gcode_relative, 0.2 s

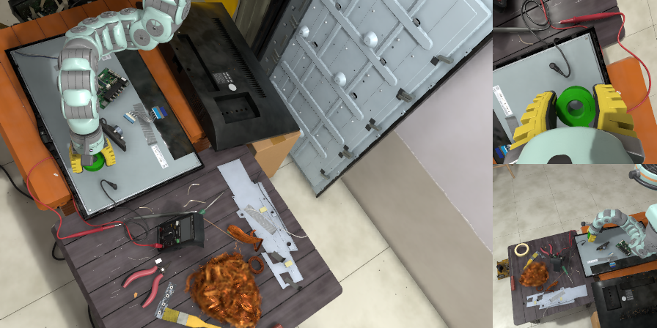R 432 -302 76, 28 -7 -96, -23 -97 1, 50. Camera 911 -414 1120, -25 38 -89, 54 82 20

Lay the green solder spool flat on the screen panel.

G91 G1 X-22.1 Y6.0 Z-0.7 A-0.1 B-0.7 C4.7 S41.6
